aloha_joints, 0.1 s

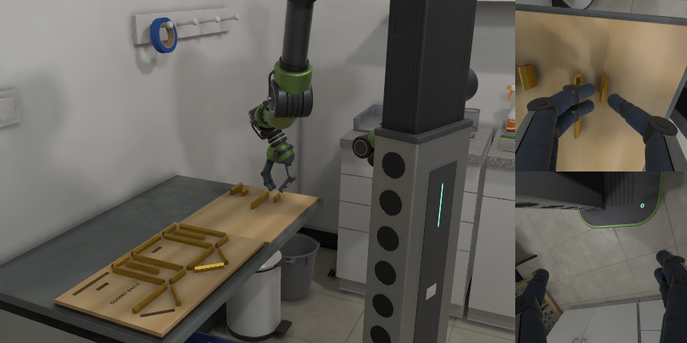R joints 0 -28 84 0 -112 0, 71 -221 804, -28 0 -96, 96 0 -28, 126, tips 0 -75 146, 12 74 147, -12 74 147. L joints -31 10 66 26 -98 51, 402 -19 859, 10 4 -99, -93 -35 -10, 15, tips 0 17 145, 12 -16 147, -12 -15 146. Torso joints 827. Base. Camera -803 1182 1484, 70 -64 -32, -68 -73 -1
[-0.549, 0.181, 1.151, 0.462, -1.710, 0.886, 0.12, 0.000, 0.017, 0.145, 0.012, -0.016, 0.147, -0.012, -0.015, 0.146, 0.000, -0.490, 1.473, -0.001, -1.963, 0.002, 1.00, 0.000, -0.075, 0.146, 0.012, 0.074, 0.147, -0.012, 0.074, 0.147, 0.827, 0.000, 0.000, 0.000]

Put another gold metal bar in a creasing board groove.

[-0.548, 0.195, 1.090, 0.459, -1.668, 0.863, 0.12, 0.000, 0.016, 0.145, 0.012, -0.015, 0.147, -0.012, -0.015, 0.146, 0.000, -0.490, 1.473, -0.001, -1.964, 0.002, 1.00, 0.000, -0.075, 0.146, 0.012, 0.074, 0.147, -0.012, 0.074, 0.147, 0.827, 0.000, 0.000, 0.000]
